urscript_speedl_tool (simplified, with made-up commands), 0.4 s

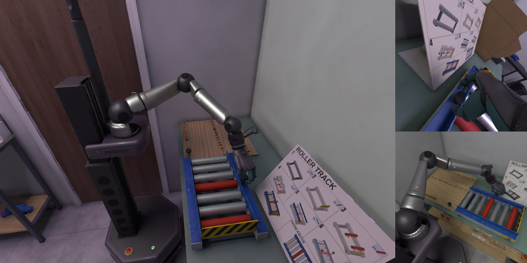R 195 634 595, 0 100 1, 37 1 -93, 37, tips 14 20 124, 24 73 125, 6 72 124, -10 40 60, -21 40 54. Base. Camera 745, -2 55 84, 100 3 0

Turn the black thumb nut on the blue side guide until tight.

speedl(in_tool([-0.002, -0.001, 0.003, 0.01, 0.01, -1.17]), a=5)
rq_move(158)
set_thumb([0.002, 0.004, 0.001])
set_index([0.000, 0.000, 0.000])
set_middle([0.002, -0.003, 0.001])
set_ring([0.000, 0.001, 0.007])
set_little([-0.001, 0.000, 0.003])
set_base([0.000, 0.000, 0.000])
